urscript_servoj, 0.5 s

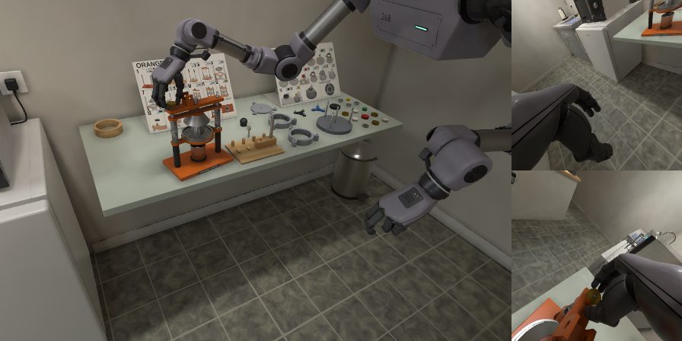R joints 29 15 85 31 -82 -28, 613 -326 1047, 0 -2 -100, 88 48 -1, 33, tips 15 23 125, 23 70 125, 5 71 125, -11 40 66, -27 38 59. L joints -48 12 139 15 -60 5, 200 256 947, -14 -16 -98, -99 10 12, 59, tips 15 -9 124, 24 -84 125, 5 -84 126, -11 -40 66, -27 -37 60. Torso joints 690. Base. Camera 713 649 1479, -31 -75 -58, -94 35 6
servoj([0.5123, 0.2617, 1.4866, 0.5472, -1.4299, -0.4867]) # right
rq_move(168) # right
set_thumb([0.015, 0.023, 0.125]) # right
set_index([0.023, 0.070, 0.125]) # right
set_middle([0.005, 0.071, 0.125]) # right
set_ring([-0.011, 0.040, 0.066]) # right
set_little([-0.027, 0.038, 0.059]) # right
servoj([-0.8404, 0.2080, 2.4267, 0.2627, -1.0432, 0.0870]) # left
rq_move(97) # left
set_thumb([0.015, -0.009, 0.124]) # left
set_index([0.024, -0.084, 0.125]) # left
set_middle([0.005, -0.084, 0.126]) # left
set_ring([-0.011, -0.040, 0.066]) # left
set_little([-0.027, -0.037, 0.060]) # left
set_torso([0.690])
set_base([0.000, 0.000, 0.0000])

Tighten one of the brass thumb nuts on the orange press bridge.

servoj([0.8859, 0.2848, 0.8761, 0.8416, -1.7781, -1.5097]) # right
rq_move(167) # right
set_ring([-0.012, 0.040, 0.065]) # right
servoj([-0.8406, 0.2067, 2.4269, 0.2609, -1.0443, 0.0859]) # left
set_thumb([0.015, -0.010, 0.124]) # left
set_ring([-0.012, -0.041, 0.065]) # left
set_little([-0.027, -0.037, 0.059]) # left
set_base([0.000, 0.000, -0.0001])
